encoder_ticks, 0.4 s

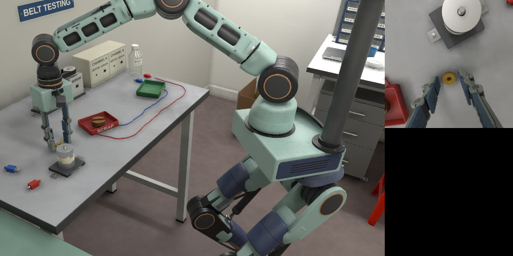R joints 34 56 33 68 -30 65 -121, 628 -172 28, -1 0 -100, 85 52 0, 40. Torso joints 221. Base. Camera 576 816 659, -30 -80 -52, -95 31 6
2432,2681,2426,2826,1707,2782,670,40,221,0,0,2048

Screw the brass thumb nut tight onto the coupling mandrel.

2432,2685,2424,2829,1705,2775,672,40,221,0,0,2048
